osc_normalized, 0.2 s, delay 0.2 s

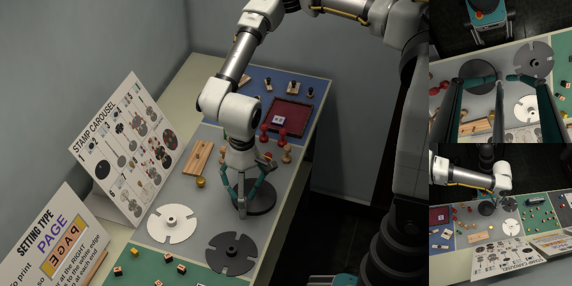R 401 17 76, 0 1 -100, 66 75 0, 30, tips 0 -21 199, 18 11 199, -19 11 199. Base. Camera 74 830 1140, 31 -64 -70, -91 -40 -4

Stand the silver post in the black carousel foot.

[0.000, 0.000, 0.000, 0.000, 0.000, 0.000, 0.66, 0.000, 0.000, 0.000, 0.000, 0.000, 0.000, 0.000, 0.000, 0.000, 0.000, 0.000, 0.000]
